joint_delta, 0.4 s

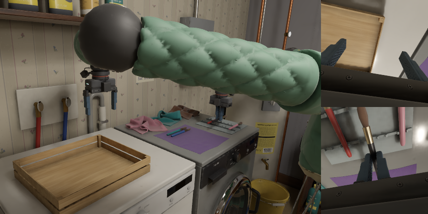R joints 99 53 -110 124 -93 76 -19, 627 -210 65, 0 0 -100, -100 0 0, 11. L joints 111 56 -113 95 101 -83 36, 820 413 187, 0 0 -100, 0 -100 0, 110. Torso joints 654. Base. Camera 36 944 449, 64 -72 -26, -74 -67 4

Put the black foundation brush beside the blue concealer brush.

R493389516445519493553497 L502501501502501498501500 T498 B500500500
